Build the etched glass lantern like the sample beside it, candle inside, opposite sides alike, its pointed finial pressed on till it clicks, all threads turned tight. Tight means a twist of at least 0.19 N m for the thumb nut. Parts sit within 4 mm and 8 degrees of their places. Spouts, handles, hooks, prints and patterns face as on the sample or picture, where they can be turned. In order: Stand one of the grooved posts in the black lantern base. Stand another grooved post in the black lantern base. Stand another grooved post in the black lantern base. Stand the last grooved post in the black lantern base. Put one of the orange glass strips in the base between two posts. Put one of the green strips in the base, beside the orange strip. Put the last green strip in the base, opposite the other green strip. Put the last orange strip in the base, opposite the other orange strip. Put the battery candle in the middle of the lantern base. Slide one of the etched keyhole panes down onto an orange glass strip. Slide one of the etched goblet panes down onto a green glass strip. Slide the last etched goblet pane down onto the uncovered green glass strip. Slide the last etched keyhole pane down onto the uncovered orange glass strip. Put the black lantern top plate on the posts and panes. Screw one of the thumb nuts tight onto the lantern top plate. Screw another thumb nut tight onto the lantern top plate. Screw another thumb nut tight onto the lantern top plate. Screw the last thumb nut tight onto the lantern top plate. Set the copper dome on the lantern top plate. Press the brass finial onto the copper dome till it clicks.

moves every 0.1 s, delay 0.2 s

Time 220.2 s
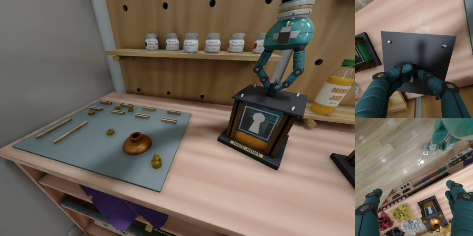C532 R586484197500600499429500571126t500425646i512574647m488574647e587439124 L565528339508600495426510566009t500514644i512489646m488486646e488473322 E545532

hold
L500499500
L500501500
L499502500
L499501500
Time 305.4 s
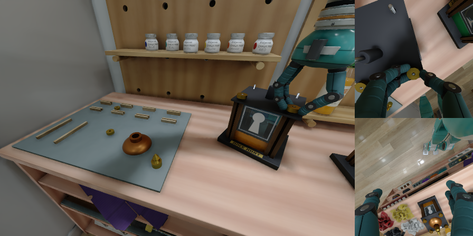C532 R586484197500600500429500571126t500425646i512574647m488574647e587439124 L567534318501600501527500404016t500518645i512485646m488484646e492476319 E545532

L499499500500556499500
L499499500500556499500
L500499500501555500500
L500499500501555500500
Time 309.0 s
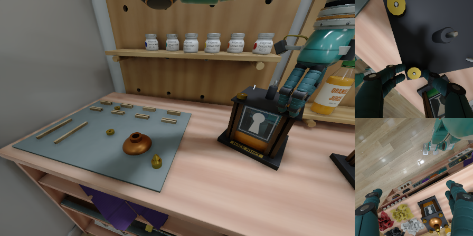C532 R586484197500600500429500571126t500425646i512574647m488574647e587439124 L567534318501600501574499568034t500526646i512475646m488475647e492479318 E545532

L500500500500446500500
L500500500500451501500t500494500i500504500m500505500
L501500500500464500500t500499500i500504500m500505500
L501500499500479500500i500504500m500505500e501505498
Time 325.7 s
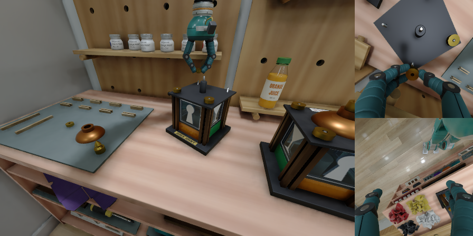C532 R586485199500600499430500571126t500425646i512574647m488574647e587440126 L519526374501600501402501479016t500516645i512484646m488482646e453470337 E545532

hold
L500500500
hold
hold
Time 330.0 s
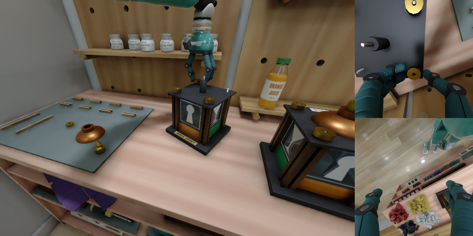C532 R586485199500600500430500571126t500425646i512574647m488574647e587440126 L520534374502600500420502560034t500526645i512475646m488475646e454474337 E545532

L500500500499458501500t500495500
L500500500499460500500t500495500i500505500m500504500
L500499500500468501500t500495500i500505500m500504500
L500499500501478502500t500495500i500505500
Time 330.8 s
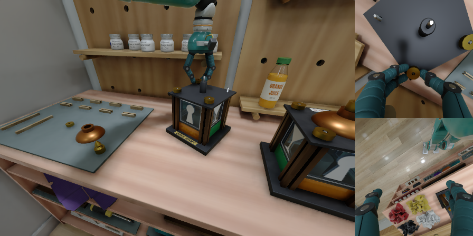C532 R586485198500600500430500571126t500425646i512574647m488574647e587440126 L520534374500600501403501477020t500519646i512482647m488482646e454474337 E545532

L500500500500536500500t500491498i500504499m500502499
L500500499500542500500t500487496i500508498m500505498
L500500499500545500500t500490497i500507498m500504498
L500500499500546500500t500490497i500507498m500506498
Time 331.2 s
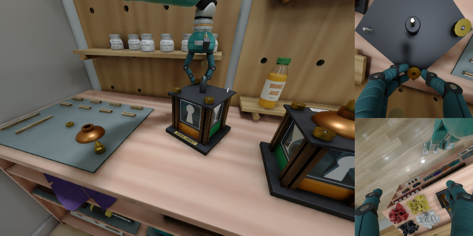C532 R586485199500600500430500571126t500425646i512574647m488574647e587440126 L520534374501600501402500518019t500520646i512483647m488483647e454473337 E545532

L500500499500546500500t500488496i500508497m500507497
L500500499500544500500t500490497i500506498m500506498
L500500499500539500500t500497499i500502499m500502499
L500500499500531500500t500501500i500499500m500499500
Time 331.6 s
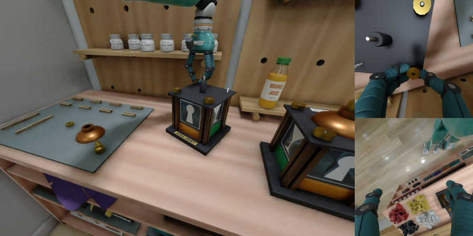C532 R586485198500600499430500571126t500425646i512574647m488574647e587440126 L520534374501600501428500570018t500519646i512484646m488483646e454473337 E545532

L500500499500518500500t500502500i500497500m500497500
Lt500503500i500496500m500496500
Lt500504500i500495500m500495500
Lt500506499i500493500m500494500
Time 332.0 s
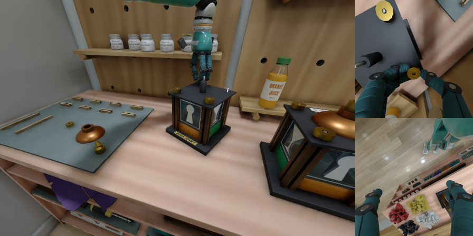C532 R586485198500600500430500571126t500425646i512574647m488574647e587440126 L520534374501600500466500594022t500522646i512482646m488482646e454473337 E545532

Lt500504499
hold
L500500500500495500500t500499500
L500500500500481500500t500499500
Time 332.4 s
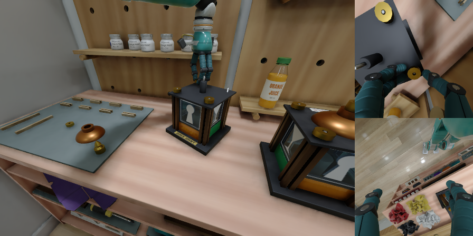C532 R586485199500600500430500571126t500425646i512574647m488574647e587440126 L520534374501600500466500594034t500527645i512476646m488476647e454473337 E545532

L500500500500467500500
L500500500500458500500
L500500500500454500500
L500500500500453500500
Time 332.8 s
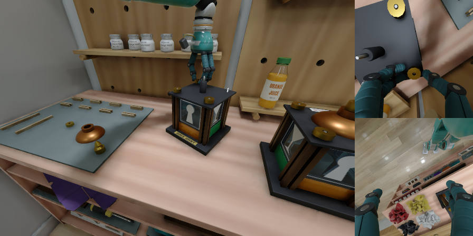C532 R586485199500600500430500571126t500425646i512574647m488574647e587440126 L520534374501600501437500577034t500526645i512475647m488475647e454473337 E545532

L500500500500453500500t500495500i500505500m500505500
L500500500500452500500
L500500501500456500500t500495500i500505500m500505500
L499500501500468500500t500495500i500505500m500505500
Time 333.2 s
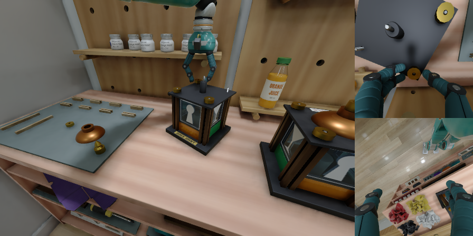C532 R586485199500600500430500571126t500425646i512574647m488574647e587440126 L520534374501600501402500519029t500524645i512477647m488477647e454474337 E545532

L500500500500481500500t500501500i500505500m500505500e501496500
L500500500500493500500t500501500i500505500m500505500
L500499500500505500500i500505500m500500499
L500500500499518501500t500497499i500501499m500502499
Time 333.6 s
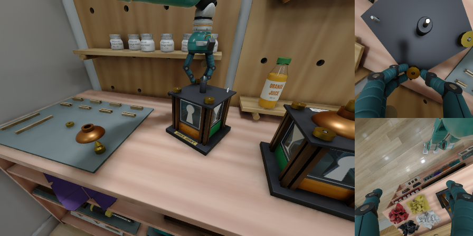C532 R586485199500600500430500571126t500425646i512574647m488574647e587440126 L520534374500600501402501478022t500522646i512482647m488482647e454473337 E545532

L500500500500529501500t500491497i500506498m500506498
L500500500500538500500t500485495i500510496m500511497
L499500500500543500500t500485495i500512496m500510497
L499500500500545500500t500490497i500510497m500507498
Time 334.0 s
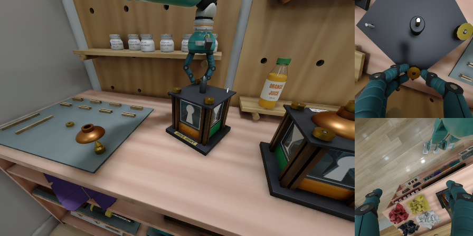C532 R586485199500600499430500571126t500425646i512574647m488574647e587440126 L520534375500600501400500509019t500520645i512483647m488485646e455473337 E545532

L500500500500545500500
L500500499500545500500i500510496
L499500499500543500500t500494498i500506498m500504498
L499500500500538500500t500499500i500501500m500501500
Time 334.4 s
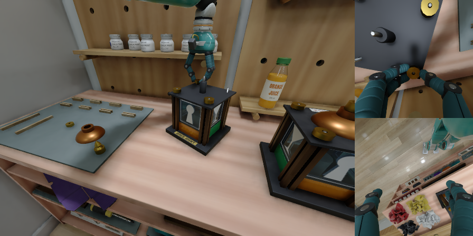C532 R586485198500600500430500571126t500425646i512574647m488574647e587440126 L520534375500600501427499568018t500519645i512483647m488485646e455473337 E545532

L499500500500528501500t500501500i500498500m500499500
L499500500500514501500t500502500i500497500m500497500
Lt500503500i500496500m500496500
Lt500506500i500493500m500492500
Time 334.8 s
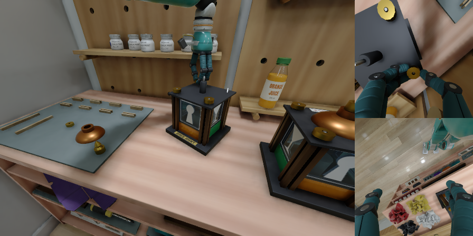C532 R586485198500600500430500571126t500425646i512574647m488574647e587440126 L520534374500600501467499594021t500521646i512481647m488483646e455473337 E545532

Lt500504500i500495500m500493500
hold
hold
L501500500500489500500
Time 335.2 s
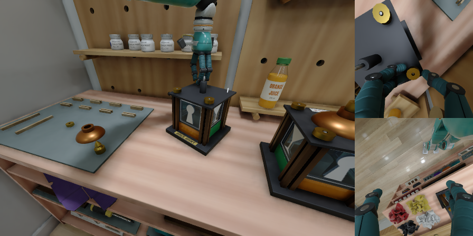C532 R586485198500600500430500571126t500425646i512574647m488574647e587440126 L519534375500600501468499595033t500526646i512476647m488476646e455473337 E545532

L500500500500475499500
L500500500500463499500
L500500500500455500500
L501500500500452500500
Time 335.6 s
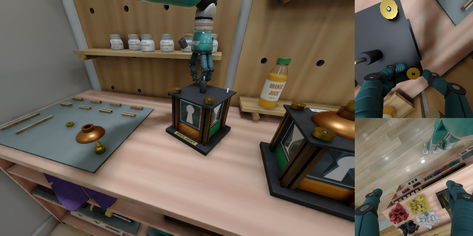C532 R586485199500600500430500571126t500425646i512574647m488574647e587440126 L519534375500600501446499584034t500526646i512475647m488475646e454473337 E545532

L501499500500452500500t500498500i500503500m500501500
L500500500500452500500t500495500i500506500m500505500
L500500500500452500500t500495500
L500500499500460500500t500495500i500506500m500505500
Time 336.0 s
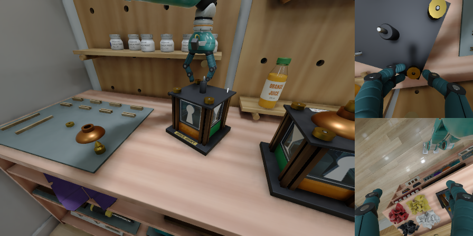C532 R586485198500600500430500571126t500425646i512574647m488574647e587440126 L520534375500600501405500530032t500525645i512476647m488475646e455473337 E545532

L500500499499472499500t500495500i500506500m500505500
L500500500499486499500t500499500i500506500m500505500
L501500500500498500500i500501499m500505500
L501500500500511500500t500501500i500501499m500505500
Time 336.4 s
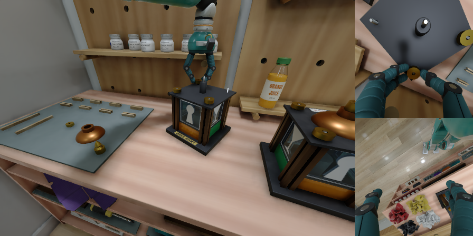C532 R586485198500600500430500571126t500425646i512574647m488574647e587440126 L520534374501600500402501479020t500520646i512483647m488481646e454473337 E545532

L500500500500522500500t500498499i500503499m500501500
L500500500500532500500t500491497i500507498m500503498
L500500500500540500500t500487495i500510497m500506497
L500500500500545500500t500487496i500510497m500508497
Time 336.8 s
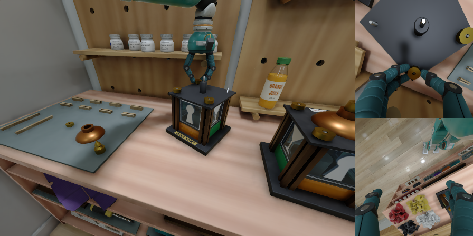C532 R586485199500600500430500571126t500425646i512574647m488574647e587440126 L520534374501600500400501500020t500521646i512484647m488484647e455473337 E545532

L500500499500546499500t500488496
L500500499500545499500
L500500500501545500500t500490496i500508497m500506498
L500500500501541500500t500495499i500504499m500503499
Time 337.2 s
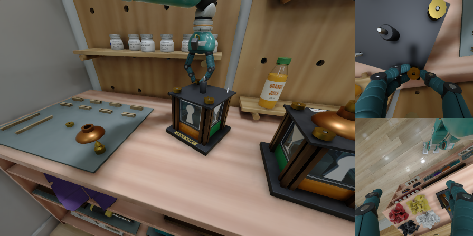C532 R586485199500600500430500571126t500425646i512574647m488574647e587440126 L520534374501600500420501560017t500519645i512485647m488485646e455473337 E545532

L500500499500535500500t500501500i500499500m500499500
L500500500500522500500t500502500i500498500m500498500
L500500500500509500500t500503500i500497500m500497500
Lt500503500i500496500m500496500
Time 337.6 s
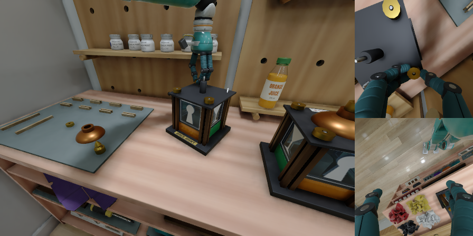C532 R586485199500600500430500571126t500425646i512574647m488574647e587440126 L520534374501600500464500593020t500521646i512484647m488484646e455473337 E545532

Lt500506500i500492500m500492500
Lt500503500
hold
L500500500500497500500
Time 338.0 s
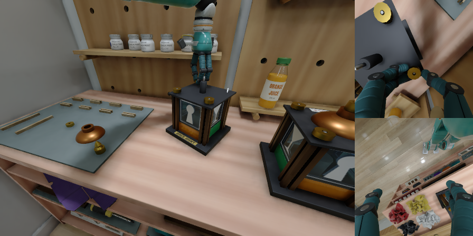C532 R586485199500600500430500571126t500425646i512574647m488574647e587440126 L520534374501600500468500595030t500526646i512478647m488478646e455473337 E545532

L500500500500485500500
L500500500500471500500
L500500500500460500500
L500500500500454500500
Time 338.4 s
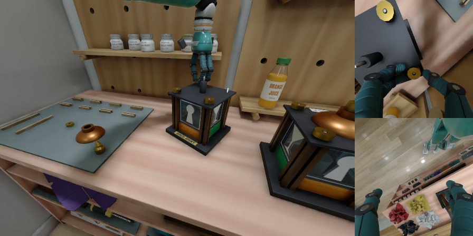C532 R586485198500600500430500571126t500425646i512574647m488574647e587440126 L520534374501600500454500589034t500526646i512475647m488475646e454473337 E545532

L500500500500452500500
L500500500499452500500t500495500i500505500m500503501
L500500500499452500500t500494500i500506500m500504501
L500500500500454501500t500494500m500505500
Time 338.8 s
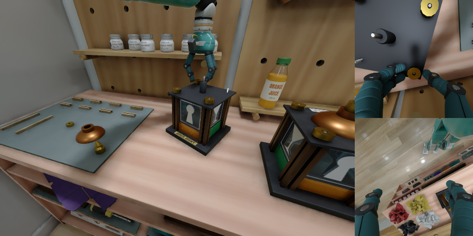C532 R586485198500600500430500571126t500425646i512574647m488574647e587440126 L520534374501600501409500541034t500526646i512475647m488475646e454473337 E545532

L500500500500464501500t500494500i500506500m500506500
L500500500500476500500t500500499i500506500m500506500
Li500506500m500506500
L500500500500501500500i500501499m500506499
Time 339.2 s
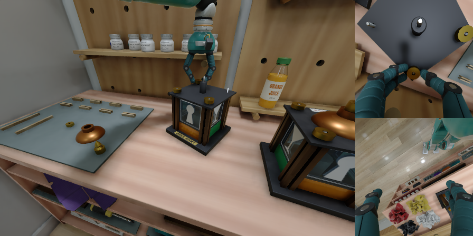C532 R586485198500600500430500571126t500425646i512574647m488574647e587440126 L520534374500600500401500483022t500520646i512482647m488481647e455474337 E545532

L500500500500514500500t500492498i500504498m500504498
L499500500500525500500t500485496i500508497m500507497
L499500500500535500500i500508497m500507497
L500500500500542500500i500508497m500508497
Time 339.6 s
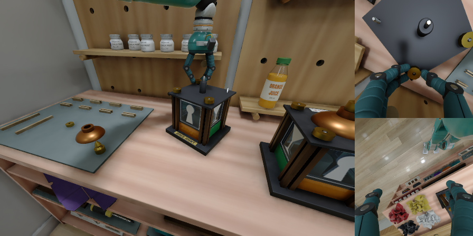C532 R586485199500600500430500571126t500425646i512574647m488574647e587440126 L520534374500600500400501491019t500520645i512485646m488483647e454474337 E545532

L501500500500545500500t500489496i500509497m500509497
L501500500500546500500
L500500500500546500500t500488496
L500500500500545500500t500491497i500507498m500507498
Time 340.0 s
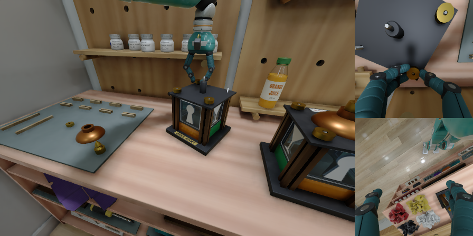C532 R586485199500600500430500571126t500425646i512574647m488574647e587440126 L520534374500600500413500550018t500519645i512485646m488483647e455473337 E545532

L500500500500539500500t500497499i500502499m500503499
L500500500500531500500t500501500i500499500m500499500
L500500500500518500500t500502500i500498500m500498500
Lt500503500i500497500m500497500
